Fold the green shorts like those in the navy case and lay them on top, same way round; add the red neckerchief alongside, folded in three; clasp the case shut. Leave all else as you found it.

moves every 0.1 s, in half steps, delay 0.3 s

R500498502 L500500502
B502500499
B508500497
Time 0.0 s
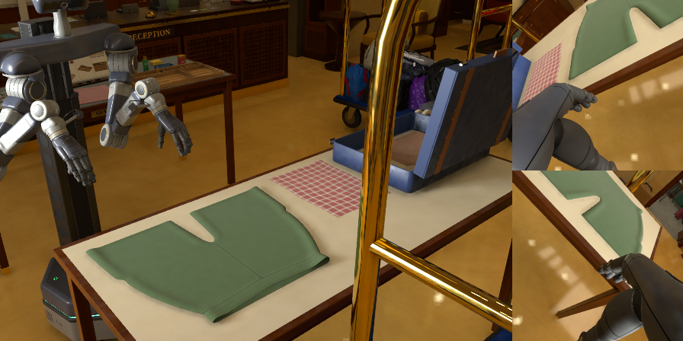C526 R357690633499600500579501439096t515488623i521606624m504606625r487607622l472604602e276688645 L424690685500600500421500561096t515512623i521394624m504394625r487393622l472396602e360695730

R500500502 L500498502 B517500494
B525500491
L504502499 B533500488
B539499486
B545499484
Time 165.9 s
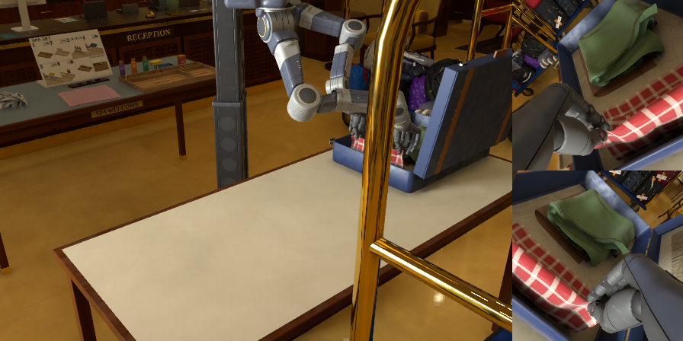C526 R629690672498600503567499574000t514539623i522549625m505548626r488547622l473549609e539631634 L598690709500600501423501437000t514458624i522449626m502452626r487453622l472451609e594605758

R512518512498498500500 L515518516
R512518512 L513518514
R513518514 L513518514498500500500
R511518514 L513518516
R511516514 L513518516
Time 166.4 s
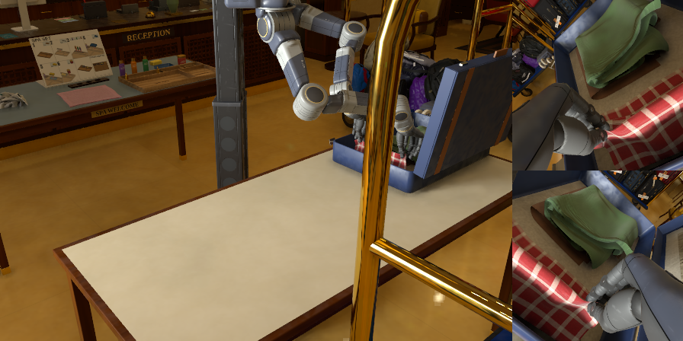C526 R633695675498600502567500574000t514539623i522549625m505548626r488547622l473549609e544631636 L602695712500600501423501437000t514458624i522449626m502452626r487453622l472451609e595608761

R513516514 L513518516
R513518514 L513518514e501502504
R510518512 L513518514
R510518512 L513518514
R513518514 L513518514
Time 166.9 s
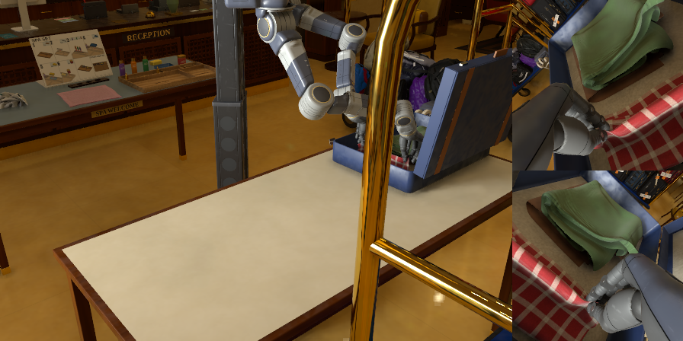C526 R637700678497600502567500575000t514539623i522549625m505548626r488547622l473549609e549632640 L606700715500600500423500437000t514458624i522449626m502452626r487453622l472451609e595610764

R513516514 L513518514
R513516514 L513518514
R510518512 L513518514
R510518512 L511518514
R512516512 L511518514
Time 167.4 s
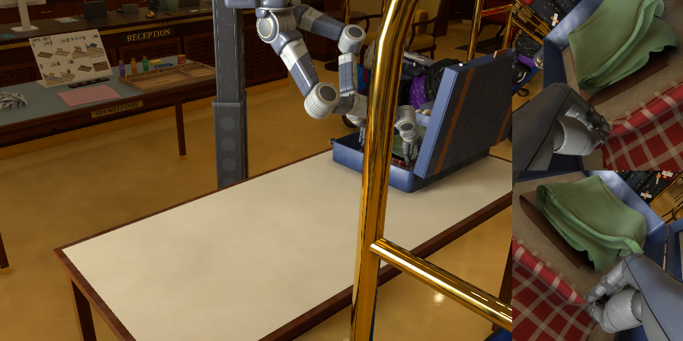C526 R641706681498600502567500575000t514539623i522549625m505548626r488547622l473549609e554633644 L610706718499600500423500437000t514458624i522449626m502452626r487453622l472451609e595612765

R510512512 L508514513
R506508509 L506510509
hold
R498500502
hold
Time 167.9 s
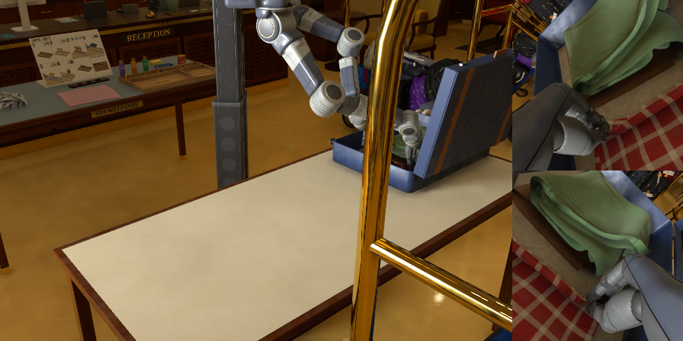C526 R644711684497600502567500575000t514539623i522549625m505548626r488547622l473549609e559633649 L614711721499600500423500437000t514458624i522449626m502452626r487453622l472451609e594614767

hold
R500498502496500503500 L499498504496500503500
R500498502493500507500 L501500506495500505500
R503498504490500510500 L503500508492500510500
R503498506488502512500 L503500508488500514500e514492530
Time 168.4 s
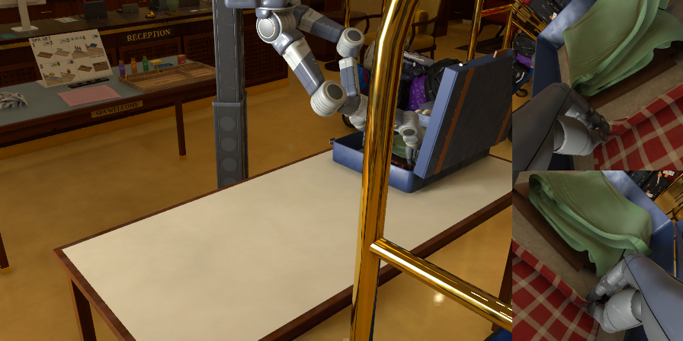C526 R645712685498600502567500575000t514539623i522549625m505548626r488547622l473549609e559634650 L614711722500600500423500437000t514458624i522449626m502452626r487453622l472451609e594615767

R503498506488502514500 L503500508486500515500e514490530
R503500506488500514500 L501500508486500515500e510496535
R503498506486500515500 L501500508487500517500
R501500506486500515500 L503500508489500516500
R501500504487500517500 L503500508488500514500
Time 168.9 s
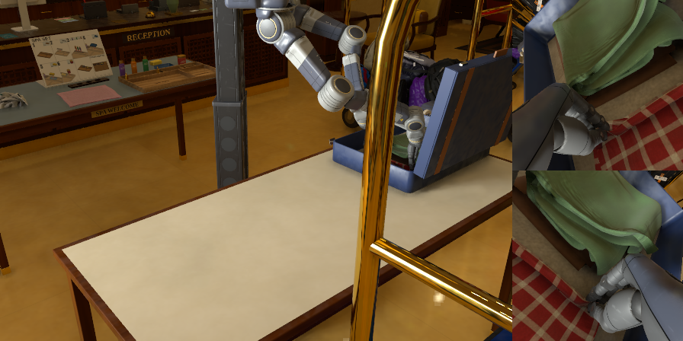C526 R645712685487599493567513573000t514539623i522549625m505549626r488547622l473549609e566629653 L615712722490599492423487437000t514458624i522449626m502452626r487453622l472451609e597613774

R503500504486500515500 L503502508486500515500
R503500506490500512500 L501502506490500512500
R501498504493500507500 L499502504493500507500
L496500503497500505500
R496498499498498500500
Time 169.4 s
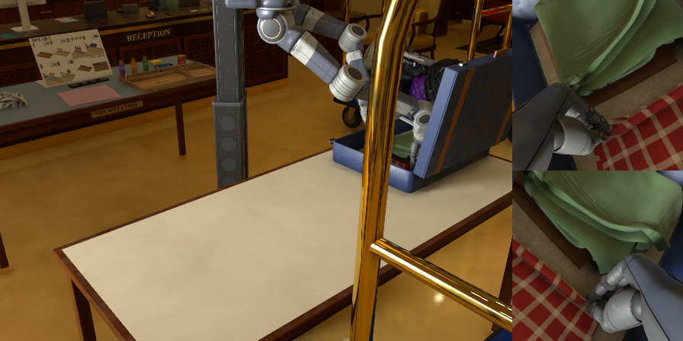C526 R646712686473594482564532570000t514539623i522549625m505549626r488547622l473549609e576624662 L616712723475595480426468440000t514458624i522449626m502452626r487453622l472451609e599614783

hold
hold
R493492497 L494494499
R488486492 L489488496
R481478487498500500500 L484482491498500502500
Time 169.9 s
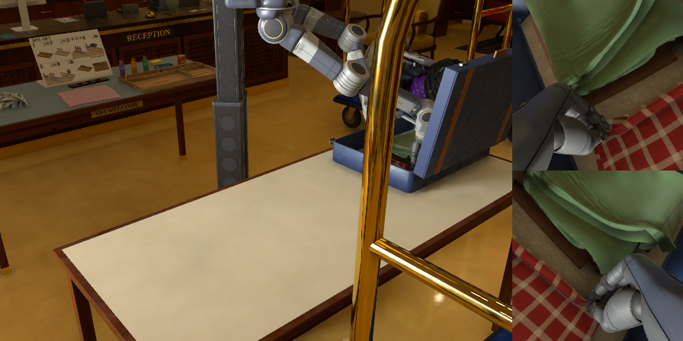C526 R647712686469593479562536570000t514539623i522549625m505549626r488547622l473549609e579622667 L616712723471593477428463441000t514458624i522449626m502451626r487453622l472451609e599614785

R477472484498500502500 L479476485
R475472484e486490458 L479474483e505486493
R477472484 L479474483498500500500e506486489
R477470484498500502500 L479474485498500502500
R477472486 L479472487498498502500
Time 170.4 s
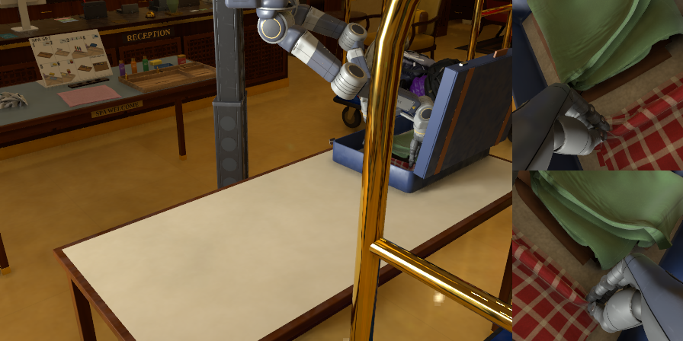C526 R644708684469592478562538569000t514539623i522549625m505549626r488547622l473549609e576622659 L613709721470593476428462441000t514458624i522449626m502451626r487453622l472451609e599613785

R477472486 L479472485
R477472484498500502500 L479474485498500502500
R479472485 L479474485
R479472485498500502500 L479474485498500502500
R479472485 L479474485
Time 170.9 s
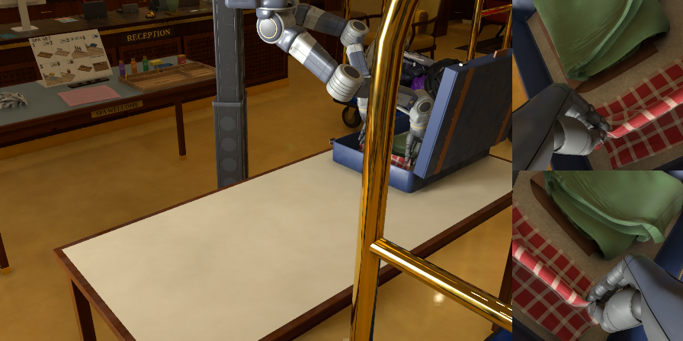C526 R638701679468592477561539569000t514539623i522549625m505549626r488547622l473549609e571620648 L608701717470592475429461441000t514458624i522449626m502451626r487453622l472451609e600610784

R477472486498500502500 L479472485498500502500
R477472486 L479472485e504484489
R479472485498500502500 L479474485498500500500
R479472485 L479474485498500500500
R481472485498500502500 L479474487498500502500
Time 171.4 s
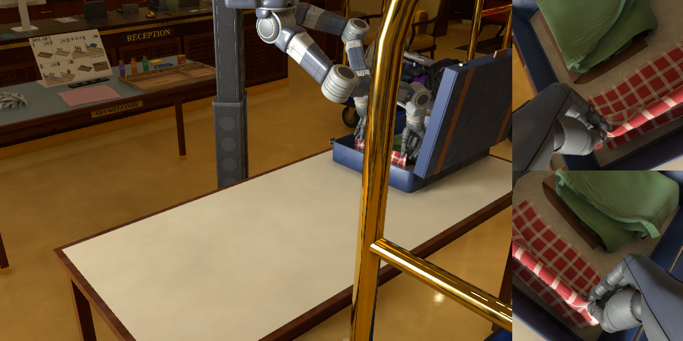C526 R632694675466591476561541568000t514539623i522549625m505549626r488547622l473549609e566618641 L602694712468591474430459442000t514458624i522449626m502451626r487453622l472451609e601608782

R484478489e496486487 L482478491498500502500
R489484494 L487484494
R494490499
R496496501 L496496501
L498498502
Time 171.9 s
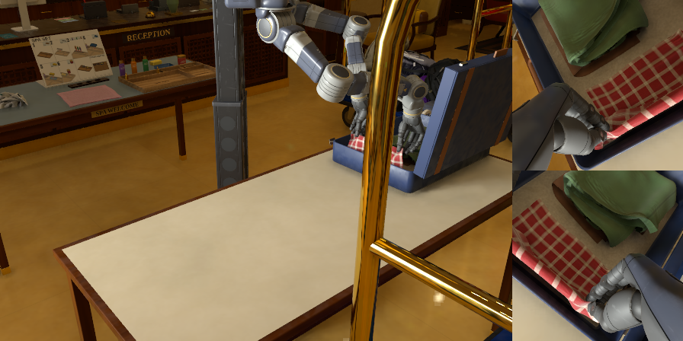C526 R627687670465590475560542568000t514539623i522549625m505549626r488547622l473549609e561616635 L597687708467590473430457442000t514458624i522449626m502451626r487453622l472451609e602605779

hold
hold
R498498502
hold
R499496504 L497498505
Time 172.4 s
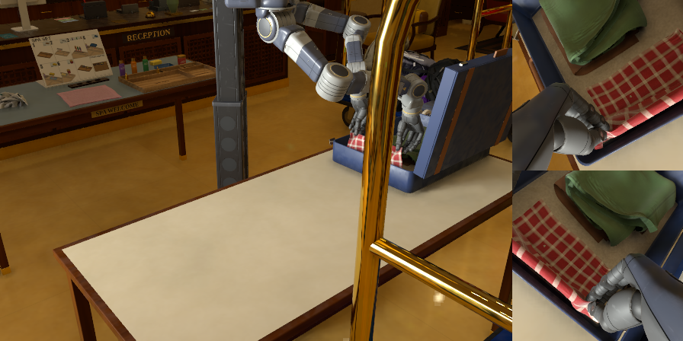C526 R627686670464590475560543568000t514539623i522549625m505549626r488547622l473549609e561615634 L597686707466590473430457442000t514457624i522449626m502451626r487453622l472451609e602604779

hold
hold
hold
hold
hold
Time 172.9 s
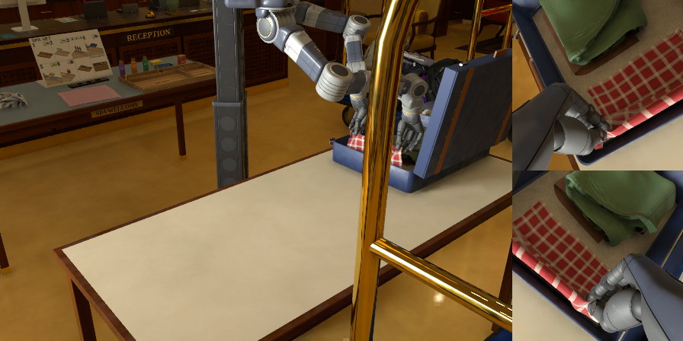C526 R627686670464590475560543568000t514539623i522549625m505549626r488547622l473549609e561615634 L596686707466590473430457443000t514457624i522449626m502451626r487453622l472451609e602604779

hold
R491506496 L491506496
R486514490500498502500 L486514490
R491522494 L489520494498502500500
R498524502 L499522504
R515518516 L515518518500500500500
R527512528500500498500 L527512528
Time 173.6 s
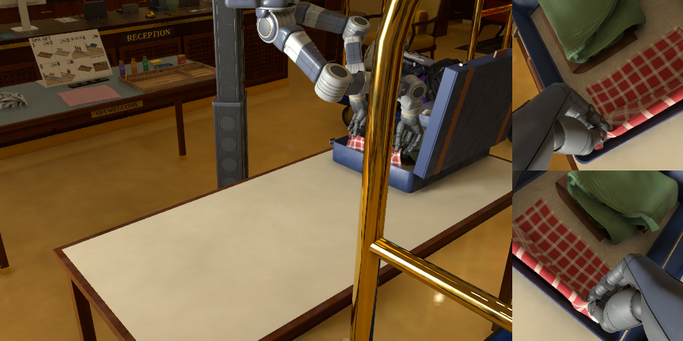C526 R625688669464590475559543568000t514539623i522549625m505549626r488547622l473549609e560616634 L595688706466590473430457443000t514457624i522449626m502451626r487453622l472451609e601605777

R530512531 L532514531502500498500e504498520
R530516529502500498500 L530516529e503498516
R527520526 L527520526502500498500e500502514
R525524524501500496500 L525524526502500498500
R523528524501500496500 L523528524504500497500
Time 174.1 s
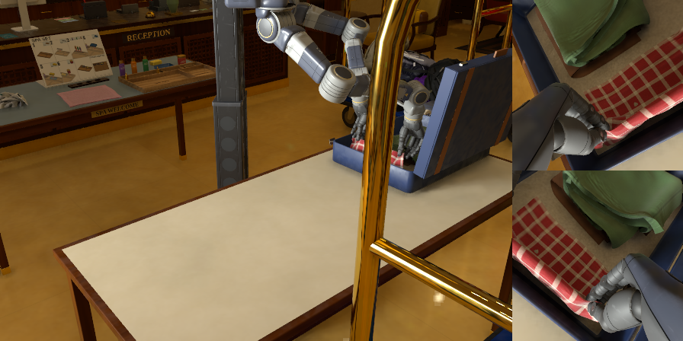C526 R630693673464590475559543568000t514539623i522549625m505549626r488547622l473549609e565618639 L600693710467590473430457443000t514457624i522449626m502451626r487453622l472451609e601607781

R522530522501500496500 L522532522
R522530520503500495500 L522532522501500496500
R520530521 L522530522503498495500
R520530521503500495500 L520530521503498495500
R522530520503500495500 L520530521503500495500e497508496
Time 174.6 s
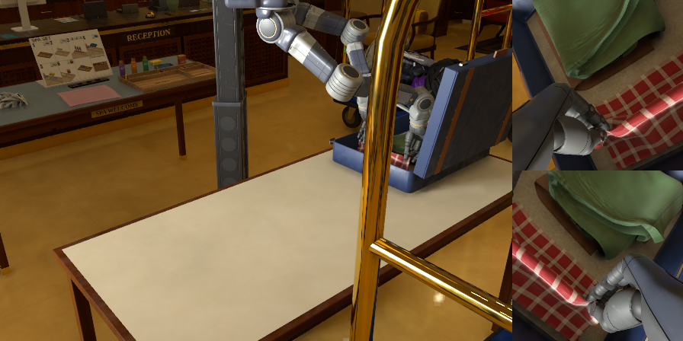C526 R638700680467591477561540569000t514539623i522549625m505549626r488547622l473549609e571620649 L608700716468591475429460442000t514457624i522449626m502451626r487453622l472451609e600609784

R522530520503500495500 L522530522503500495500
R520526521503498493500 L520528521503500495500
R510516512 L511518514
R501504504
hold
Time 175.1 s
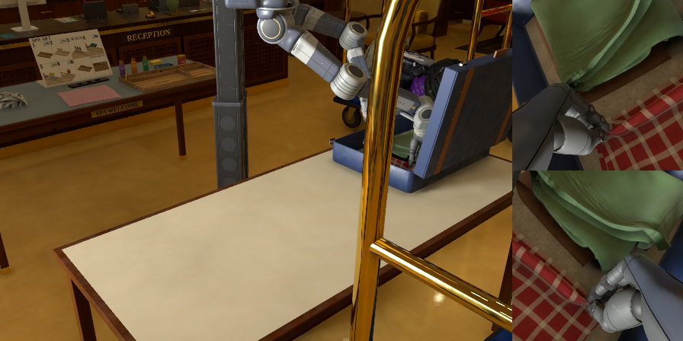C526 R645710685470593480562535570000t514539623i522549625m505549626r488547622l473549609e577622661 L615709722472593478428464441000t514458624i522449626m502451626r487453622l472451609e599613784

hold
hold
hold
R496498503502500498500 L498500502502500498500
R496498503505502495500t504526487i498484492m500493494r499504500l499503500 L498500502505500493500t505471485i497518492m503507495r500496500l499496500
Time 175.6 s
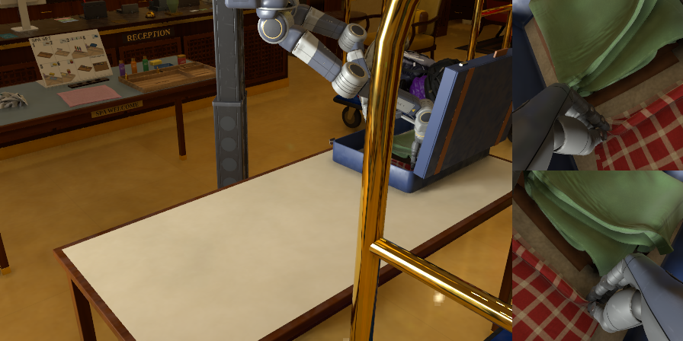C526 R647712687472594480562534571000t514539623i522549625m505549626r488547622l473549609e578623665 L616712724473594479427466441000t514458624i522449626m502452626r487453622l472451609e599614784

R496498501509502492500t502507497i499503500m499507499r499514501l498510501 L498500502508500490500t503494496i498500498m502495498r499487500l499487501
R498498500510500490500t501490501i500514500m500515500r500516500l499516500 L500500502510500488500t502512500i499487501m500484499r500484500l500482500
R500498500510500488500t502486502i501516500m501513499r501511499l500516500 L501500504510500488500t503515500i500484500m501485499r501489500
R500498502510500488500t501485503i500514500m501512500r500508499l501509499 L500500502510500488500t502517501i500486499m501488500r501491500l501493499
R499498504508500488500t500494501i500506500m500505500r500505500l501504499e485508484 L501500504510498488500t500508501i500494499m501495500l501497500
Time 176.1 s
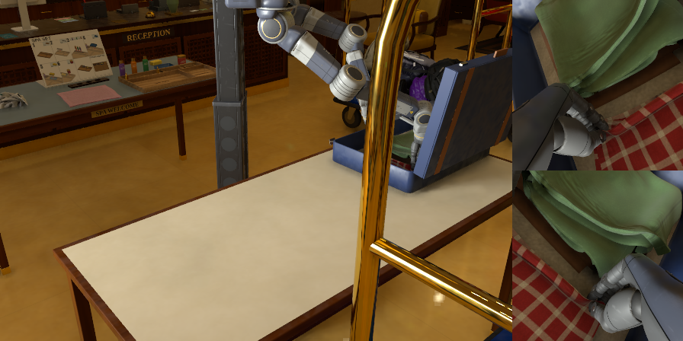C526 R647712687476596485564528572000t514541622i521553626m504554625r487556622l471556610e576624662 L617712724478596483426472439000t512458623i521447626m504446626r487445622l471442610e599614782

R499498504508502488500 L501500504508500488500t500502500i500499499m500499500
R499498504510500488500i500499500 L501498504508500488500t500499500i500501500l500499500
R501498504510500488500 L501498504510500488500
R501498504510500488500 L503500504510500488500
R499498506510500488500 L503500504510500488500t500497500r500505500l500505500
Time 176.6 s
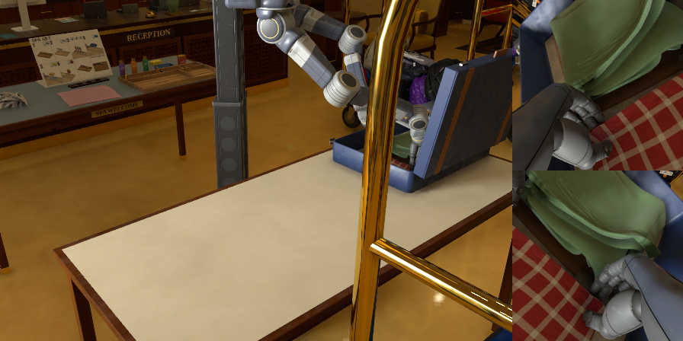C526 R648712688487599493567514573025t515527624i521567625m504567625r488567622l472568609e570628657 L618713725489599492423486437025t515474624i521433625m504434625r488433622l473431609e597614777

R501498504508500490500 L501498504508500490500t500493499i500502500m500502500e494498477
R501496504505500493500 L501498504505500493500t501490497i500503499m500503499
Lt500493498r500502500l500502500
Lt499506502i500498501m500498501r500495500l500495500
L498498502l500495500
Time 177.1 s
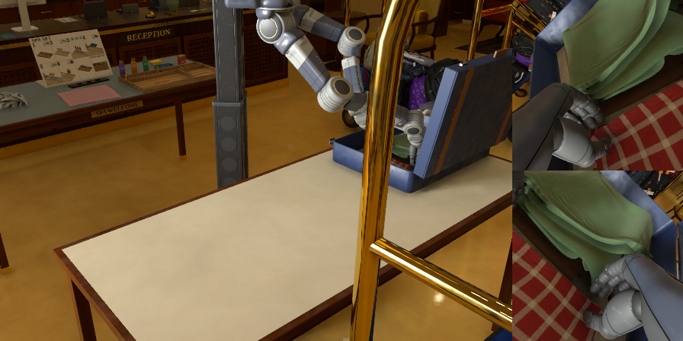C526 R649712689497600502567500574025t515527624i521567626m504567625r488567622l472569609e565632655 L619712726499600500423500436018t515469624i521435625m504435625r488437622l472436609e596614770

Lm500498501
Li500498500
R498498502502500498500 L500498502502500498500t500501500i500498500
R501492504504500497500 L503492506504500497500
R503484506503500495500 L503484508503500495500i500498501
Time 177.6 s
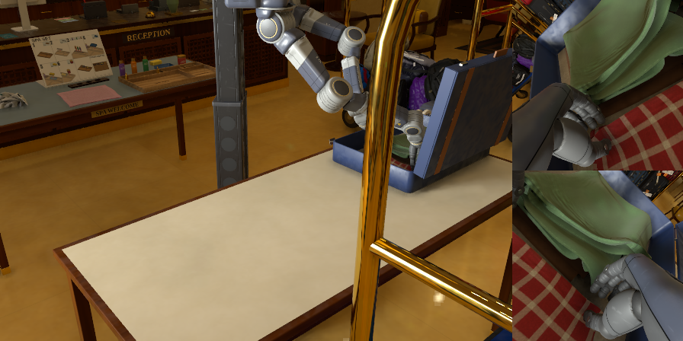C526 R650712689498600502567500574025t515527624i521567626m504567625r488567622l472569609e565632655 L619712726500600501423501437022t515472625i521435625m504434626r488433622l472431609e595614770

R501472506503500495500 L501474506503500495500
R497466505503500495500 L498466502504500497500
R491462497 L493462497i500501500
R487462494500500500500 L489462494e510478500
R486462492e493486473 L486462492498498500500e510476498
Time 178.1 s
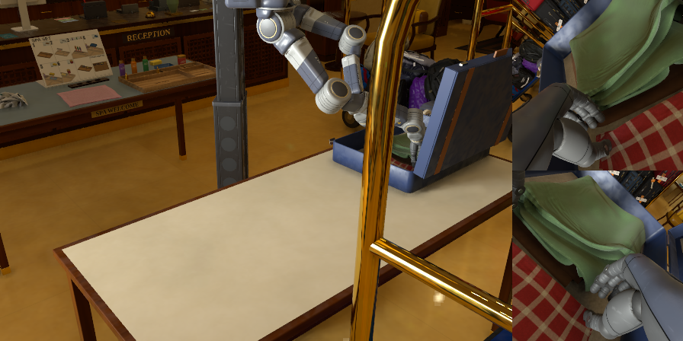C526 R651708690501600505567495574025t515527624i521567626m504567625r488567622l472569609e563632653 L620708727503600504423505437024t515473625i521433626m504434626r488433622l472431609e596613770

R488460492498500502500 L486462492
R488460492 L486462492498500502500
R486462492498500502500 L486464492
R486462492498500502500 L488464492498500502500
R484462493498500502500 L486464492498500502500
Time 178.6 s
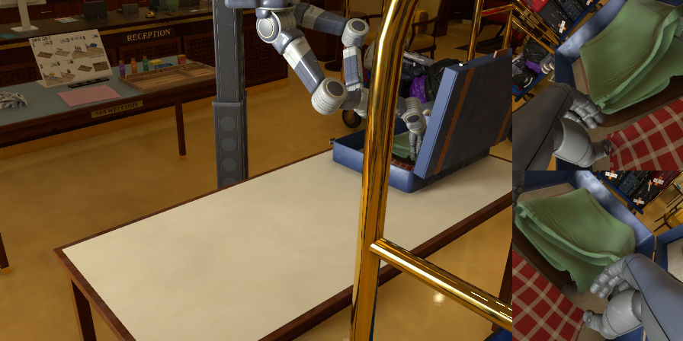C526 R648698687501600505567496574025t515527624i521567626m504567625r488567622l472569609e559630646 L617698725503600503423505436024t515473625i521434626m504434626r488433622l472431609e599607770

R486462492498500502500 L486462492498500502500e507480503
R487462494 L486464492e506478499
R489470494 L489472494498500500500e504484499
R491480496498500502500 L491480496e502490502
R494488499 L496488499e502492502
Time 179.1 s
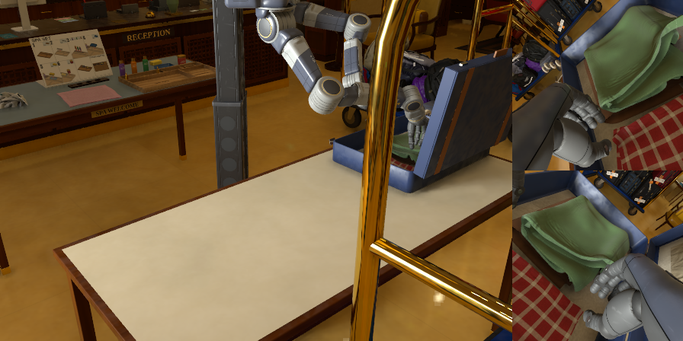C526 R645688685499600504567498574025t515527624i521567626m504567625r488567622l472569609e556628640 L614688722501600502423502436024t515473625i521434626m504434626r488433622l472431609e601602771

hold
hold
hold
Le497516509
Le493540519
Le487560529
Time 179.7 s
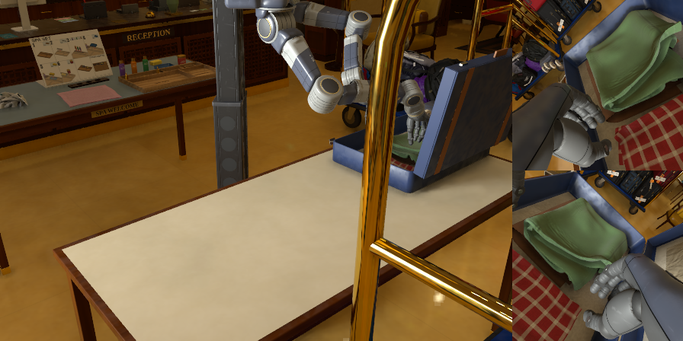C526 R643684684498600503567499574025t515527624i521567626m504567625r488567622l472569609e555626638 L613684721501600501423501436024t515473625i521434626m504434626r488433622l472431609e601599771

Le483566527
L498500502500500500500e478564524
R498498502 Le473562521
Le470558515
Le468556512
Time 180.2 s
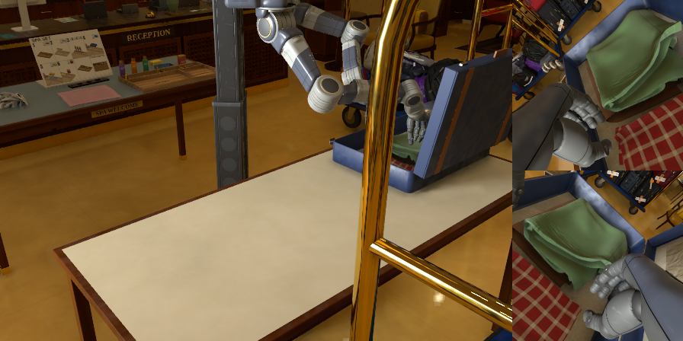C526 R643684684498600503567499574025t515527624i521567626m504567625r488567622l472569609e555626638 L613684721501600501423501436024t515473625i521434626m504434626r488433622l472431609e599610776

Le465554510
Le463552507
Le460548503
Le457544500
Le457542496
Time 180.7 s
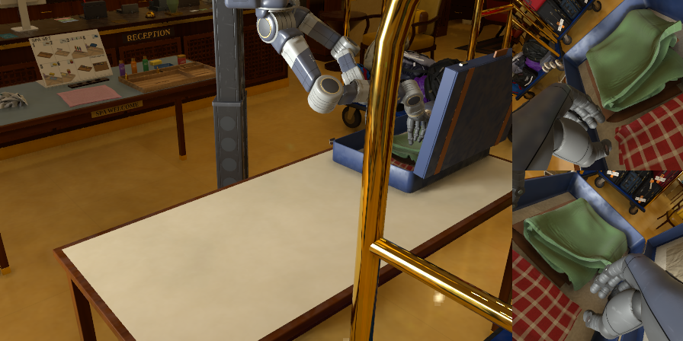C526 R643684684498600503567499574025t515527624i521567626m504567625r488567622l472569609e555626638 L613684721500600501423501436024t515473625i521434626m504434626r488433622l472431609e591626780

Le456540494
Le456536492
L498498502e455530490
Le457528487
R498494502t500495500i500505500m500505500r500505500l500506500 L498496502t500499500i500501500m500501500r500501500l500501500e459524489
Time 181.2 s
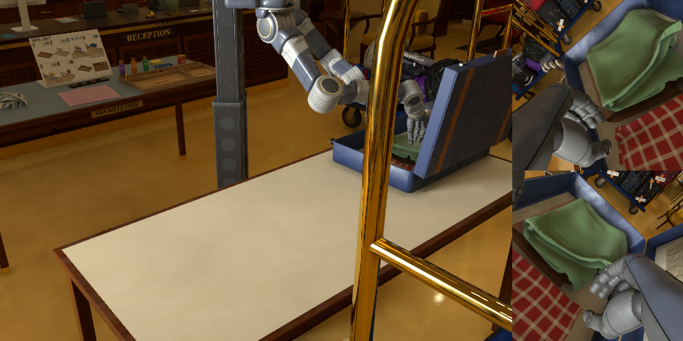C526 R643684684498600503567499574025t515527624i521567626m504567625r488567622l472569609e555626638 L613684721500600501423501436024t515473625i521434626m504434626r488433622l472431609e579639779

R497478505500508498500t500487500i500514500m500513500r500512500l501511500 L499488508500506500500e471518499
R495456507500516498500t500479500i500521500m500520500r500518500l500521500 L501474516500510500500
R493434507498524500500t500475500i500524500m500523500r500524500l500523497e496474476 L500460524498516500500
R496418509498532500500m500517500e499464472 L501452530498520500500
R496412509498534498500r500510499 L502452534500522500500
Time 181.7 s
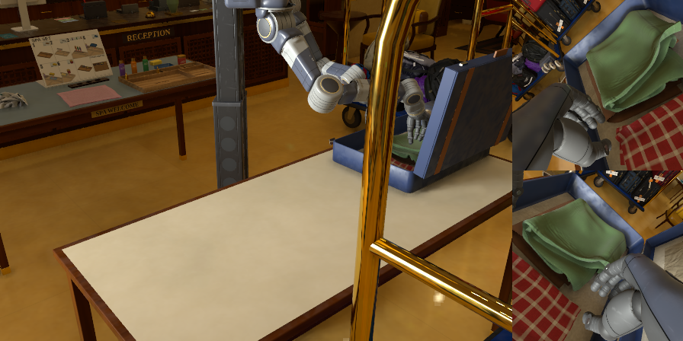C526 R643682684499600503569499572036t515522624i521573626m504573625r488573622l473575609e555626637 L613683721500600501422501438022t515472625i521434626m504435626r488433622l472432609e568646777

R495414507498534500500l500502499 L502456536500522500500
R497416505498534500500 L502462536498522500500
R497420505498534500500 L503470538498522500500
R499422504498534500500e523462494 L501478540500522500500
R498422502500534500500e526458495 L501484542500522500500
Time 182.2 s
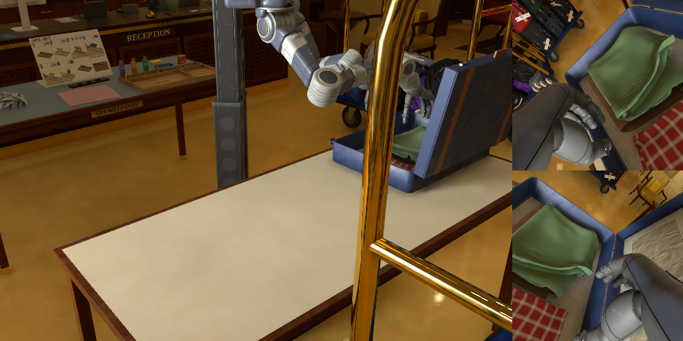C526 R642661685500600501587499550085t515497624i521596626m504596626r487597621l473597606e554618631 L614671729500600501412500453022t515472625i521435626m504435626r488434622l472432609e566648785

R500422500500534500500 L502486544500524500500e474508539
R500424500500534500500 L500488547500524500500e470510538
R504426497500534500500 L499490549500524500500e459512532
R503426495500534502500 L499490549500524500500
R505428493500534502500 L499490551500524500500
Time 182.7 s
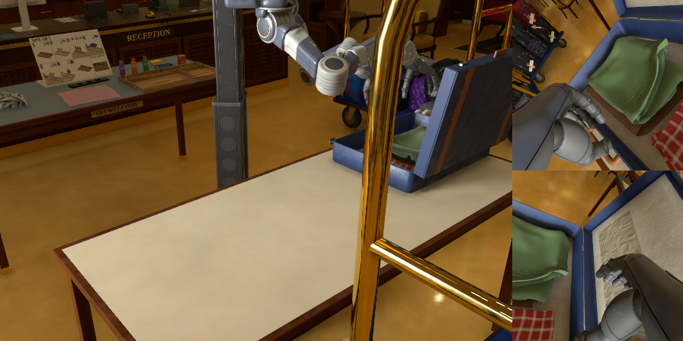C526 R642640685501600500598499520085t515496624i521596626m504597626r487597621l473596606e559608629 L616665740500600500403500474022t515472625i521435626m504435626r488434622l472432609e560651796

R506432491500534500500 L497492553500524500500
R506434491500534500500 L498494555500524500500
R506434491498534500500e529446517 L500496557500524500500
R508438488498534500500 L500496557500524500500
R510442486500532500500 L500496559500524498500
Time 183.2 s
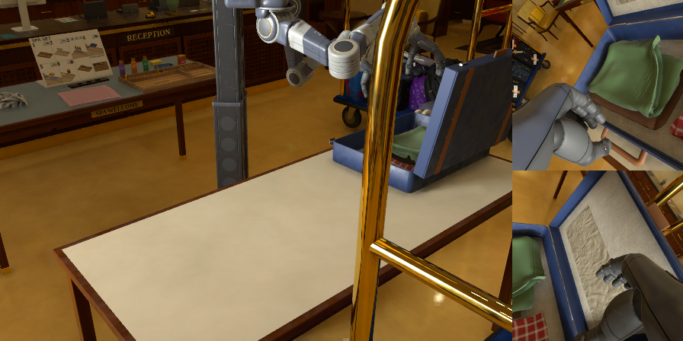C526 R644620683500600501599500486085t515496624i521596626m504597626r487597621l473596606e568596631 L616663753499600500400499497022t515472625i521435626m504435626r488434622l472432609e546655802

R514446485500530500500 L501498561502528498500
R515446481500528500500 L501502563502532500500
R520448474500526500500 L503504564500534500500
R525450469500526500500 L506506568500534500500
R530454462498526500500e514458524 L506508570500534500500
